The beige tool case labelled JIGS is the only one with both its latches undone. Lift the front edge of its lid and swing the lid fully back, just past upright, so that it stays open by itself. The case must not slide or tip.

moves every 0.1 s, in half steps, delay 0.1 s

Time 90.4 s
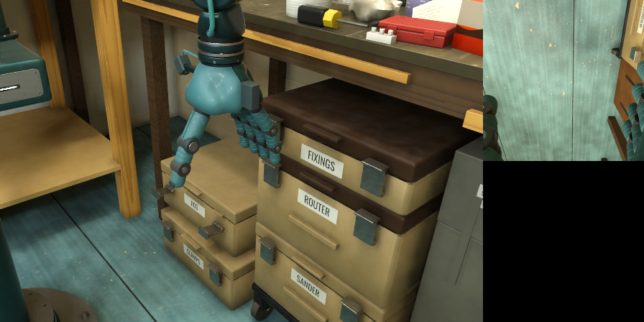C529 R493578393500600500577500564126t500424645i535574647m512574647r488574647l465574647

hold
R497508509499500498500t500503500i500496500m500496500r500496500l500496500
R489522527498502494500t500507500i500493500m500493500r500493500l500493500
R481544551497502488500t500510500i500491500m500491500r500491500l500491500
R472560571496502483500t500510499i500490499m500490499r500490499l500490499
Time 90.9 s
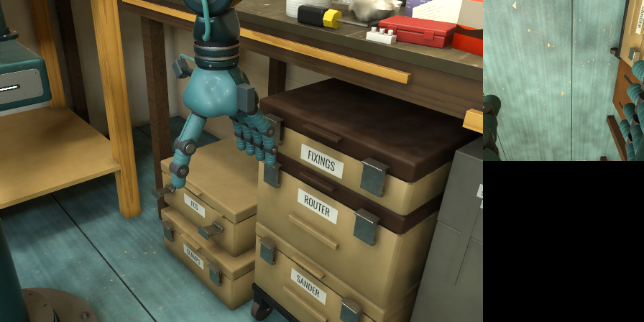C529 R491581397503600499578498563120t500429645i535568647m512568647r488568647l465568647

R470570582497502481500t500509499i500490499m500490499r500490499l500490499
R469572587498502479500t500507500i500490500m500490500r500490500l500490500
R468572590500502478500t500507499i500490500m500490500r500490500l500490500
R469570587500500478500t500507499i500489500m500489500r500489500l500489500
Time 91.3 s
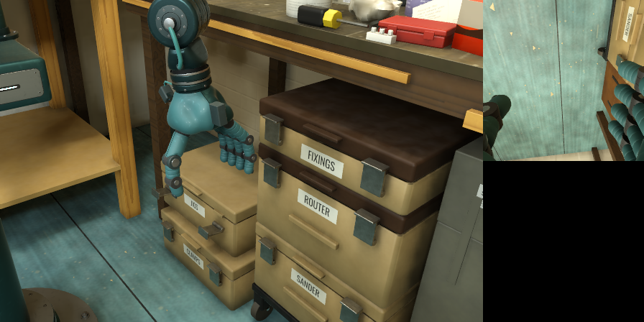C529 R486595413516599497578489562098t500439645i535555647m512555647r488555647l465555647

R470570589502500477500t500508499i500489500m500489500r500489500l500489500
R472570588505498478500t500508500i500495500m500495500r500495500l500495500
R473570590505498478500t500509500i500495500m500495500r500495500l500495500
R473570590506496477500t500510500i500496500m500496500r500496500l500496500
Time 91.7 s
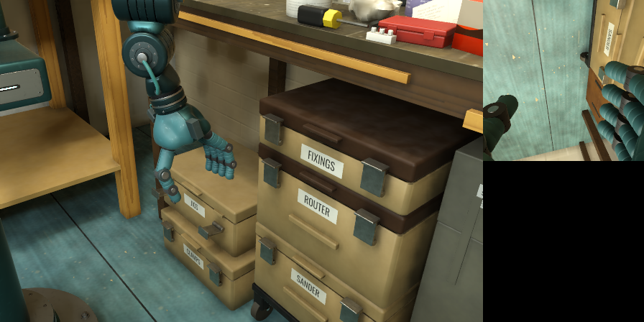C529 R480609431531595499575476562080t500446645i535545646m512545646r488545646l465545646

R474568591507496478500t500507500i500499500m500499500r500499500l500499500
R474568591510496479500t500507500i500496500m500496500r500496500l500496500
R477566592510494479500t500500499i500498500m500498500r500498500l500498500
R475568593513494480500t500502500
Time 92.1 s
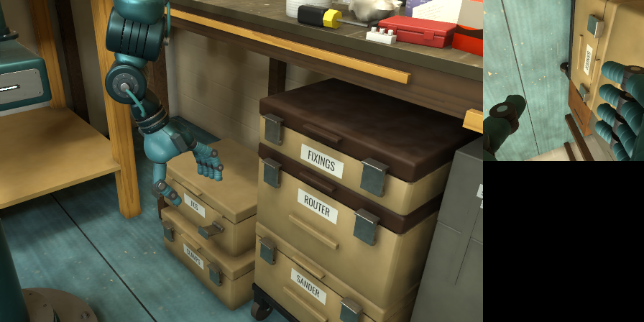C529 R474623450544589505569462562069t500453645i535541646m512541646r488541646l465541646

R477566592514494481500t500502500i500499500m500499500r500499500l500499500
R477566592516492480500t500513499i500495500m500495500r500495500l500495500
R478566594517492482500t500501500i500500501m500500501r500500501l500500501
R479564592518492483500t500503500i500501500m500501500r500501500l500501500
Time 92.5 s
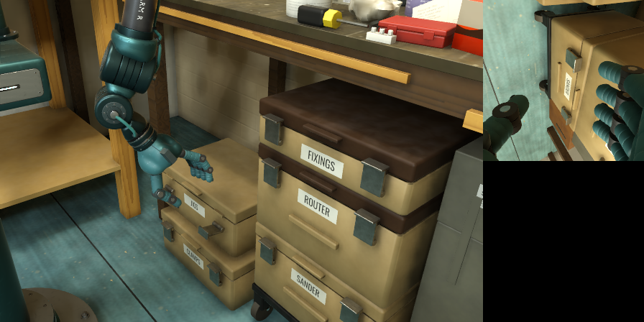C529 R470634466554583514561450561065t500456644i535539647m512539647r488539647l465539647

R480564594518492483500t500499500
R482564596520490482500t500499500
R480564597522490486500
R482562596523492487500
